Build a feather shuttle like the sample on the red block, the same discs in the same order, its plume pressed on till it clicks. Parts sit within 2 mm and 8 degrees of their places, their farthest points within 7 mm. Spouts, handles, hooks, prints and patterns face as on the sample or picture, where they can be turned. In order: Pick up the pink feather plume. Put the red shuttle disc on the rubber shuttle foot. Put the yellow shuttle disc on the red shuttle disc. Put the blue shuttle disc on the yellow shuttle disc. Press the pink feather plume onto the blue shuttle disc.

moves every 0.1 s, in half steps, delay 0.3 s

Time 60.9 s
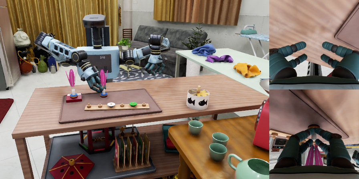C522 R453615524556576467552500585000t519495630i519508630m481509631r481490631e359559581 L532608563500600500422500437034t519525609i519475609m481475610r481525609e552575633

R498484502
hold
hold
hold
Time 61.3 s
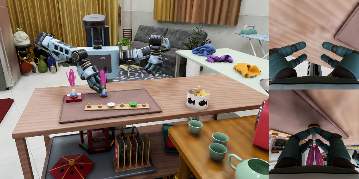C522 R453614523554578468552499586000t519495630i519508630m481510632r481490632e360559582 L532608562500600500422500437034t519525609i519475609m481475610r481525609e552576633

hold
hold
hold
R498502502
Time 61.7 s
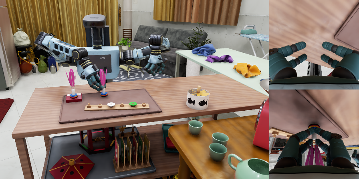C522 R453613523553579469552499586000t519495630i519508630m481510632r481490632e360559582 L532608563500600500422500437034t519525609i519475609m481475610r481525609e552575633

R498504502
R498506502
R498508502
hold
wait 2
